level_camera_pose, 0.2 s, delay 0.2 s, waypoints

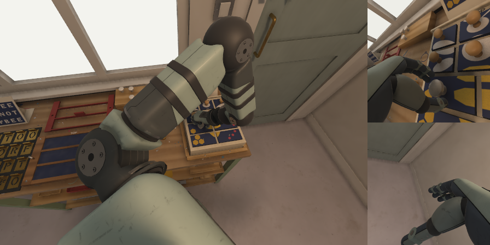R 518 357 -71, 0 100 0, 73 0 69, 81, tips 13 -10 103, 18 89 104, 3 90 105, -11 90 102. L 78 610 364, 0 100 0, 82 0 -58, 41, tips 13 -12 105, 20 -66 105, 6 -66 106, -8 -34 55. Base. Head 47 58. Camera 716, 0 85 52, 100 0 0
R629589232500600500573500569081t500500500i500500500m500500500r500500500 L520652341500600500582500442041t500500500i500500500m500500500r500500500 B500500500 E500500

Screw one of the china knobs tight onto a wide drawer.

L520652341500600499582500442041m499501500
